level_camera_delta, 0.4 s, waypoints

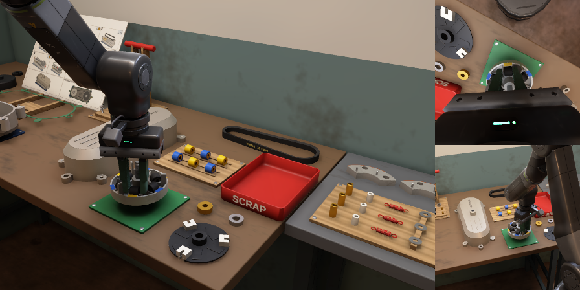R -151 431 703, 0 100 0, -100 0 6, 23. Camera 497, 1 43 90, 100 -2 0

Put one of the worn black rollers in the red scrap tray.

R499500500500500500477
